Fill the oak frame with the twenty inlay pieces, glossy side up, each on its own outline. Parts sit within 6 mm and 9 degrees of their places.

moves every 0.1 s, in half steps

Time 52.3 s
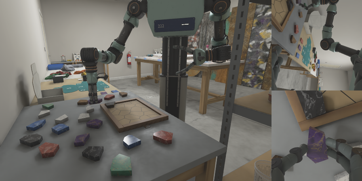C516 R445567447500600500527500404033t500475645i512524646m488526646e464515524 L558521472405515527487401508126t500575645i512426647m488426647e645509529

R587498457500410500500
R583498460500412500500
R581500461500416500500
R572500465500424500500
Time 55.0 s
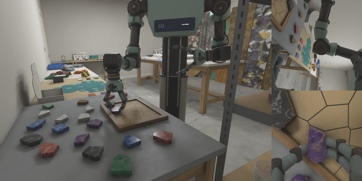C516 R473574432500600500597500476033t500475645i512524646m488526646e495523508 L558521472405515527487401508126t500575645i512426647m488426647e645509529

hold
hold
R502500501t500507498i500495499m500493498
Rt500502500i500498500m500498500
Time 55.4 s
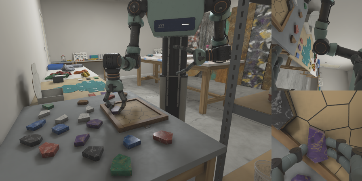C516 R473575432500600500597500476033t500475645i512524646m488527646e495523509 L558521472405515527487401508126t500575645i512426647m488426647e645509529

Rt500499500i500501500m500501500
Rt500498500i500502500m500502500
R501486503t500497500i500504500m500503500
R498474504500498500500t500496500i500505500m500504500
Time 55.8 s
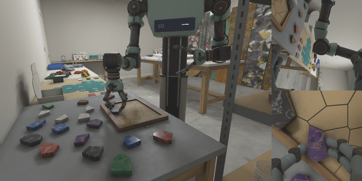C516 R473573432500600500597500476039t500472646i512527646m488529647e495523509 L558521472405515527487401508126t500575645i512426647m488426647e645509529

R485466513500496500500t500488500i500512500m500512500
R468466525500492500500t500483500i500516500m500515500
R444476544500488500500i500514500
R424488559500484500500
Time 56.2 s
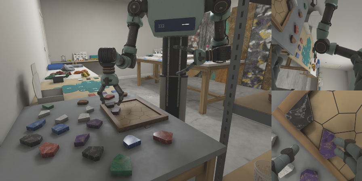C516 R465568439500600500599500483069t500456646i512542647m488543647e487523513 L559521472405515527487401507126t500575645i512426647m488426647e645509529

R409496570500480500500
R406498573500480500500
R402498576500478500500
R402498576500478500500
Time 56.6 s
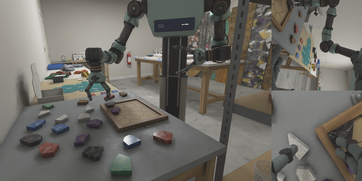C516 R445567453500600500600500498072t500455646i512544647m488544647e464514529 L558521472405515527487401508126t500575645i512426647m488426647e645509529

R402498576500480500500
R405498575500480500500
R412500569500480500500
R417502563500482500500
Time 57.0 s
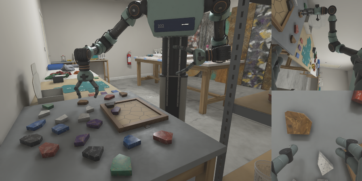C516 R425568468500600500599500513072t500455646i512544647m488544647e444495543 L558521472405515527487401508126t500575645i512426647m488426647e645509529

R434510551500486500500
R452518537500488500500
R474522523500492500500
R488520512499496502500
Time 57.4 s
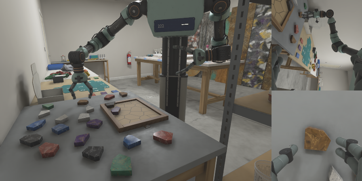C516 R416572475501600500598499520072t500455646i512544647m488544647e439487546 L558521472405515527487401508126t500575645i512426647m488426647e645509529

R498512504499498502500
hold
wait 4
R503496499
hold
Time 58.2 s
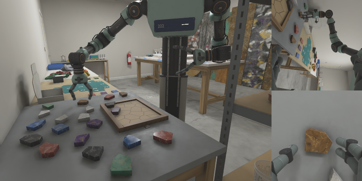C516 R416573475500600500598500521072t500455646i512544647m488544647e440488546 L558521472405515527487401508126t500575645i512426647m488426647e645509529

hold
hold
R503514499t500505500i500495500m500495500
R504528500
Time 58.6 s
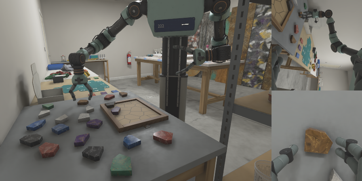C516 R416575475500600500598500521069t500457646i512542647m488542647e441489546 L558521472405515527487401508126t500575645i512426647m488426647e645509529

R504528500t500505500i500495500m500495500
R502516501t500505500i500495500m500495500
R502508501t500505500i500495500m500495500
Rt500505500i500495500m500495500
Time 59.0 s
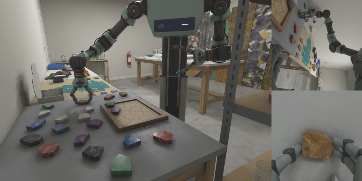C516 R416579475500600500598500521057t500463646i512536647m488537647e444494545 L558521472405515527487401508126t500575645i512426647m488426647e645509529

Rt500505500i500495500m500495500
Rt500505500i500495500m500495500
Rt500500499i500499500m500500499
R502496501t500504499i500498499m500497499
R502484501t500508498i500495499m500494499
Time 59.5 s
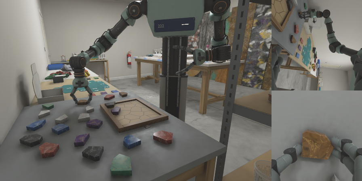C516 R416578475500600500598500521054t500464645i512534647m488535646e444494545 L558521472405515527487401508126t500575645i512426647m488426647e645509529

R504470497500504500500t500511498i500493499m500492499
R515454492500518500500i500493499
R534446480500534500500t500510498i500492499m500492499
R560456462500550500500
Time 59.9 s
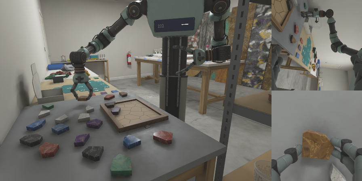C516 R419571473500600500600500509051t500465645i512533646m488534646e440488546 L558521472405515527487401508126t500575645i512426647m488426647e645509529

R586474445501562498500
R605488432500572500500
R613494425502576501500
R615498424502578501500
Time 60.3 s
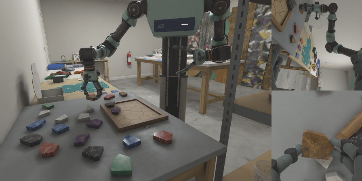C516 R439567460500600500592500460051t500465645i512533646m488534646e454506538 L558521472405515527487401508126t500575645i512426647m488426647e645509529

R615498424500580500500
R617498425500580500500
R614498428500578500500
R610500430500574500500
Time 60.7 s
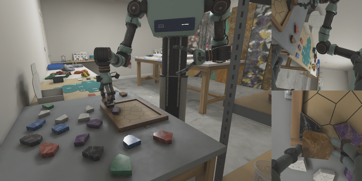C516 R463567444500600500556500417051t500465645i512533646m488534646e481522520 L558521472405515527487401508126t500575645i512426647m488426647e645509529

R599500436500566500500
R585502447500558500500
R566506458500546500500
R543510474498532499500
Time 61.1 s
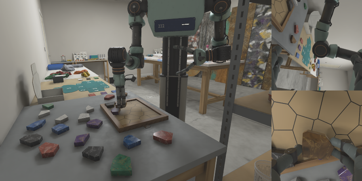C516 R481568432500600501517501401051t500465645i512533646m488534646e502524507 L559521472405515527487401507126t500575645i512426647m488426647e645509529

R522510486497520501500
R511508496
hold
hold
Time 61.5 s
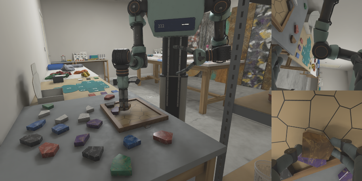C516 R484570430500600500508500400051t500465645i512533646m488534646e506523506 L558521472405515527487401508126t500575645i512426647m488426647e645509529

hold
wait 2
R498498504
R496498505
hold
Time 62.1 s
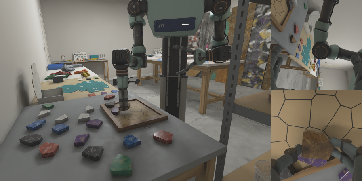C516 R483570431500600500508500400051t500465645i512533646m488534646e505523506 L558521472405515527487401508126t500575645i512426647m488426647e645509529

R499498502
hold
R502500501
R501502503500502500500
R499506502
R499510502
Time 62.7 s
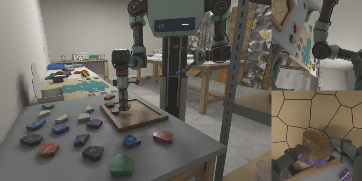C516 R483571431500600500507500400051t500465645i512533646m488534646e505523506 L558521472405515527487401508126t500575645i512426647m488426647e645509529

R499512502
R501516503
R499518502
R499514502
